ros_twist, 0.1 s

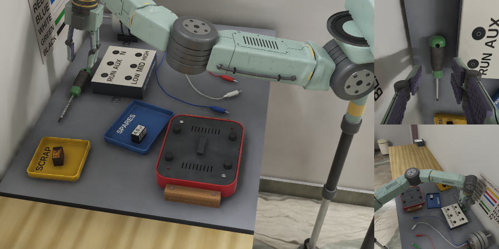R 844 -248 95, 18 10 -98, -95 29 -15, 46. Base. Camera 659 885 886, -6 -73 -68, -100 8 0

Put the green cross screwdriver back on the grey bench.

twist: {linear: {x: -0.046, y: 0.034, z: 0.092}, angular: {x: -0.52, y: -0.33, z: -0.05}}
gripper: {position: 0.046}
cmd_vel: {linear: {x: 0.000, y: 0.000}, angular: {z: 0.00}}
